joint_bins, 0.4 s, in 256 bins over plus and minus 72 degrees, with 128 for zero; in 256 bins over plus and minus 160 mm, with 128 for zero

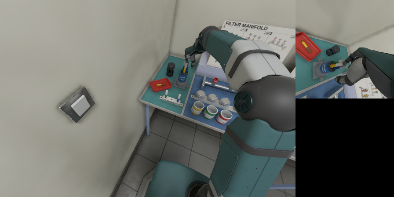R joints -21 22 79 40 -24, 656 230 216, 16 -20 -97, 77 64 0, 28, tips 15 17 124, 15 76 126, 6 44 74. Torso joints 472. Base. Camera 9 206 616, 57 27 -78, 43 -90 0

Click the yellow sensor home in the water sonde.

128 129 130 125 128 76 128 128 128 128 128 128 128 128 128 128 128 128 128
